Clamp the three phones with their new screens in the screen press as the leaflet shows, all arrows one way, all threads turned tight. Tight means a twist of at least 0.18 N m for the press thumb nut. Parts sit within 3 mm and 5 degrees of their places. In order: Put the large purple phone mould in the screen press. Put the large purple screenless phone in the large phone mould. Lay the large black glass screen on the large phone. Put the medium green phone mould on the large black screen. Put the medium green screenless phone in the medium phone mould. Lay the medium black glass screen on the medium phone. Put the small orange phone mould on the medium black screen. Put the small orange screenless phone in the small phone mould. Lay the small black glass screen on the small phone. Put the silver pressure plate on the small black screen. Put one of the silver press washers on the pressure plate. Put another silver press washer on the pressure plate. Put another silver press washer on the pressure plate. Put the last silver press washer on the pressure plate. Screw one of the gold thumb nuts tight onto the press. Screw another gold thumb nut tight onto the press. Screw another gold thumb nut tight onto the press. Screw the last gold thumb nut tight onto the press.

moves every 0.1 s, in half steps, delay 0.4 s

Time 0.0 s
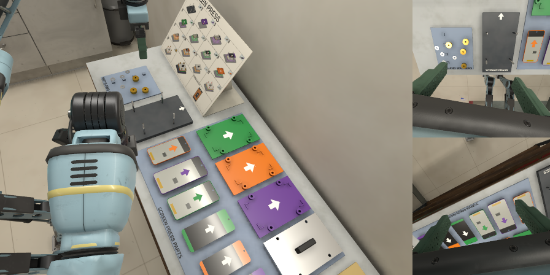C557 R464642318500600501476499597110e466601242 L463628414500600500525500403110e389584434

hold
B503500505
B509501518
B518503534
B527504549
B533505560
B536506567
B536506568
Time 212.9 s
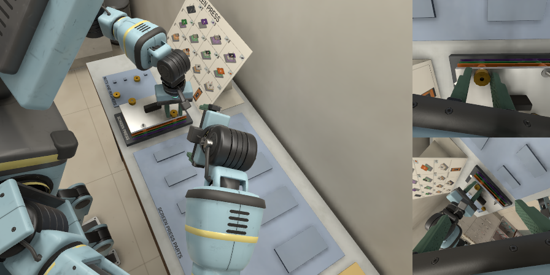C557 R507635344478573565479562424110e502621238 L488681392500600500406500466032e424622434

L500500500500388500500e499486498
L500496500500386500500
L500500500500386500500
L500502500500386500500e499490498
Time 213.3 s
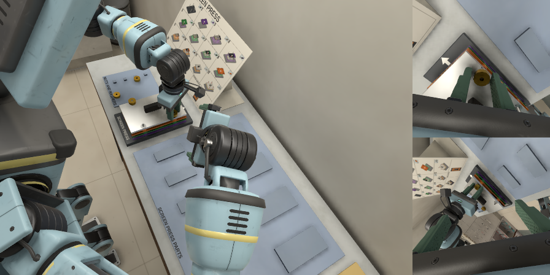C557 R507635345478573565479562424110e502621238 L488681392500600500472500404032e424621434

L500500500499388498500
L500498500499388498500
L498500501498386501500e499488498
L500500500498386501500
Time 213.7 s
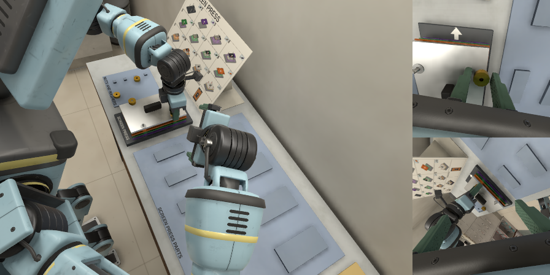C557 R506635345478573565480562424110e502621238 L488681392500600501553500415032e424618433

L500500500500388500500
L500502500500412500500e502490499
L500500500500456500500
hold
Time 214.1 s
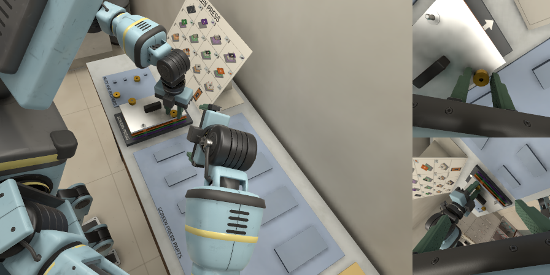C557 R506635345478573565480562424110e502621238 L488681392500600500598500482032e424616433

hold
L500500500500502500494
hold
L500500500500500500494
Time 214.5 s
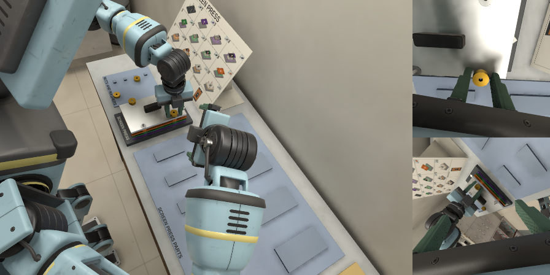C557 R507634345479573565480562424110e502620238 L488681392500600500595500532032e424614432

hold
L500500500500500500494
hold
L500500500500524500500
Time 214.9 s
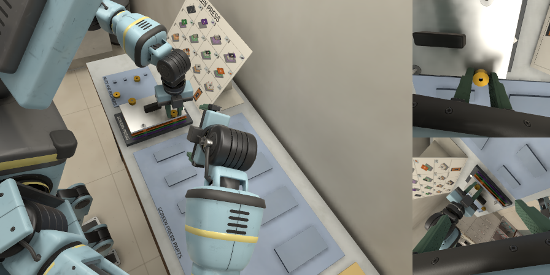C557 R507635345478573565480562424110e502621238 L488681392500600500595500532026e424614432

L500500500500570500500
L500500500500602500500e500508503
L500500500500612500500
L500500500500612500500
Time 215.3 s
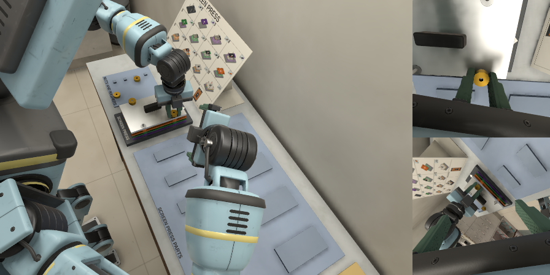C557 R507635345479573565480562424110e502621238 L488681392500600500595500532023e424614432

L500500500500612500500e501510502
L500500500500614500500
L500500500500614500500
L500500500500612500500e498504501
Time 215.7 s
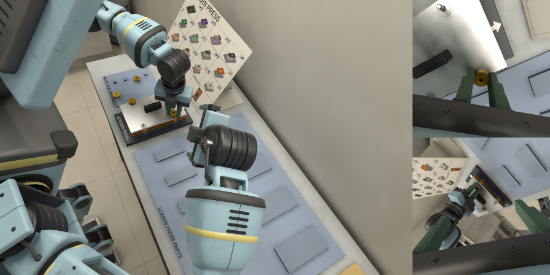C557 R507635344478573565479562424110e502621238 L488681392500600500591500459023e424618433

L500500500500612500500
L500500500502614499500
L498500501502614499500
L498500501500614500500e500506503
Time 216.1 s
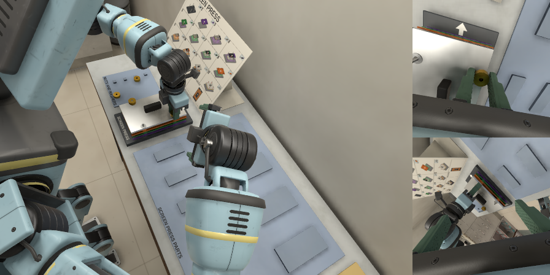C557 R507635344478573565479562424110e502621238 L488681392500600500541500409023e424619433

L500500503500612500500
L500500503502612499500e498500501
L500500503502614499500
L500500503502614499500
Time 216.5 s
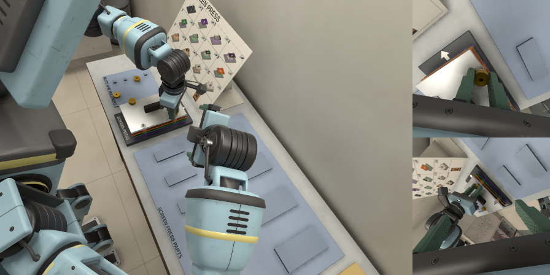C557 R507635344478573565480562424110e502621238 L488681392500600500450500413023e424621434

L500500503502612499500
L500500503502612499500e501504502
L500498503502614499500
L501498502502614499500e500500500
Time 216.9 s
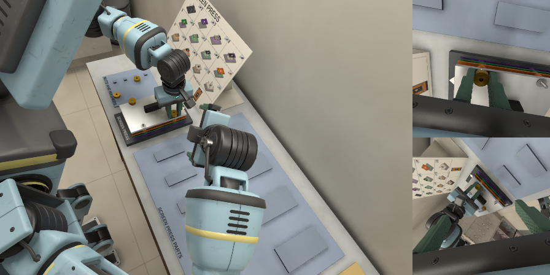C557 R507635344479573565480562424110e502620238 L488681392500600500402500480023e424623434

L501498502502612499500
L501498502502612499500
L501498502502614499500e498500501
L501498502502614499500
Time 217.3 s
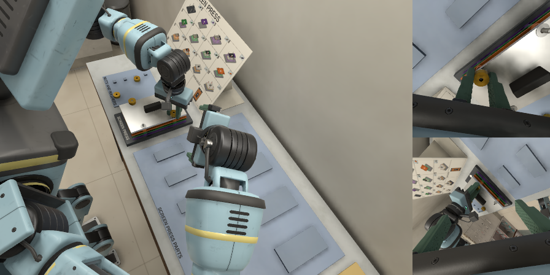C557 R507635344478573565479562424110e502621238 L488681392500600500413500550023e424624434

L501498502502612499500
L501498502500588500500
L501498502500544500500
hold
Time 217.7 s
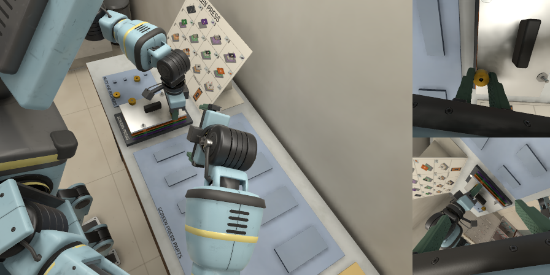C557 R506635345478573565480562424110e502621238 L488681392500600500490500599023e424625434

hold
L501498502500500500510
L501498502502500499509
Le500492500
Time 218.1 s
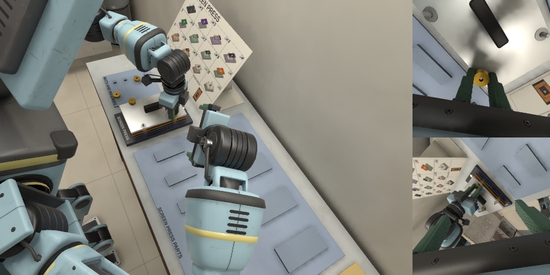C557 R506635344478573565480562424110e502621238 L488681392500600500539500592023e424626434

hold
L499500498498492501500
L499500498498456501500
L500502500500416500500e502498499
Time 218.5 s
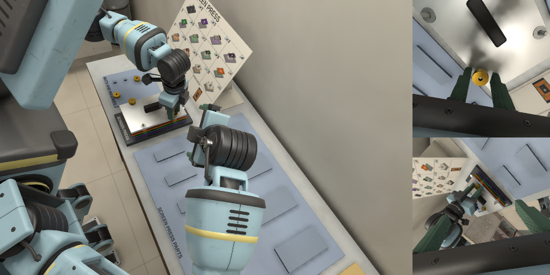C557 R507635345478573565480562424110e502621238 L488681392500600500539500592032e424626434

L500502500500398500500
L500500500500394500500e499490498
L500498500500394500500
L500500500500394500500
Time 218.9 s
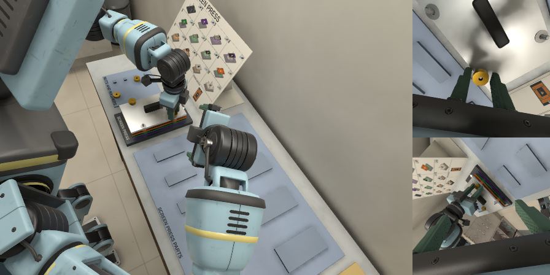C557 R507635345478573565480562424110e502621238 L488681392500600500518500598032e424625434

L499504498500392500500e498498501
L502498499499394498500
L500498500499394498500
L501500502500394500500e499490498
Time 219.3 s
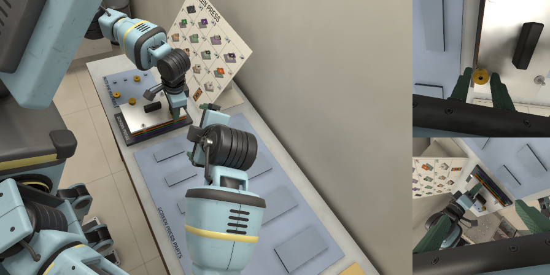C557 R507634345479573565480562424110e502620238 L488680392500600500452500588032e424623434

L500500500498394501500
L500500500500394500500
L500502500500394500500e500496500
L500500500500394500500
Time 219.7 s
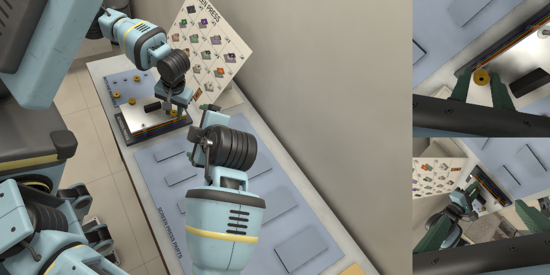C557 R507635344478573565480562424110e502621238 L488681392501600500404501528032e424623434

L500498500498394501500e502494499
L500498500500394500500
L500500500500392500500e499488498
L500498500499394498500
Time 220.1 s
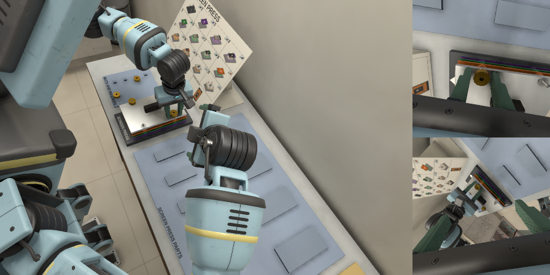C557 R507635345478573565480562424110e502621238 L488681392500600500412501452032e424622434

L500500500499394498500
L500504500498394501500e499492498
L500500500498394501500
L500498500500394500500
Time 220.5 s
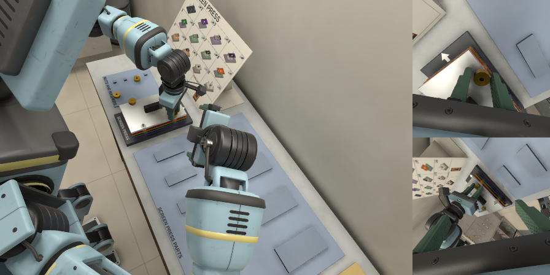C557 R507634345478573565479562424110e502621238 L488681392500600500473500404032e424620433

L499502498500394500500
L500500500500394500500e502486496
L500500500500394500500
L500498500500394500500
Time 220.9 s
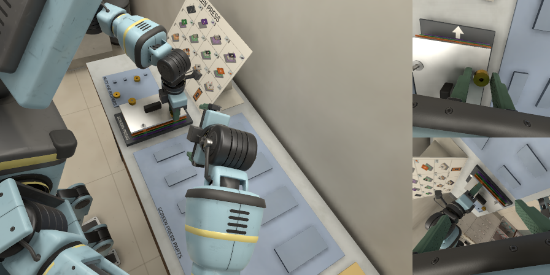C557 R507634345479573565480562424110e502620238 L488681392500600500549500413032e424618433

L500498500499394498500e500488500
L501502502500400500500
L500500500500438500500
L500500500500478500500
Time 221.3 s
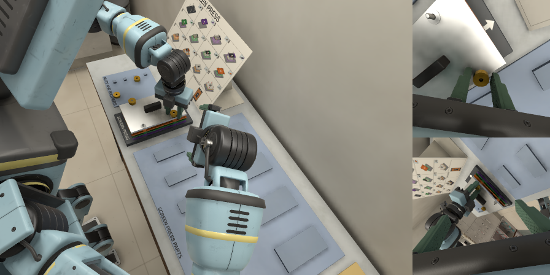C557 R507635344478573565479562424110e502621238 L488681392500600500596500473032e424616433

hold
L500500500500500500494
hold
hold
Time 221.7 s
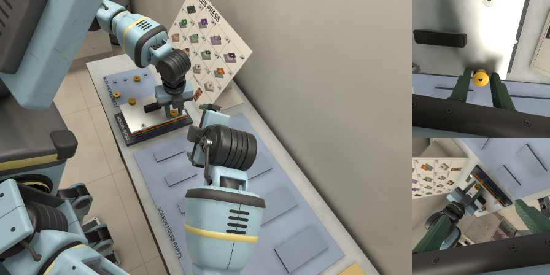C557 R507635345478573565480562424110e502621238 L488681392500600500593500537032e424615432

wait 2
L500500500500500500494
hold
L501500502500500500494
hold
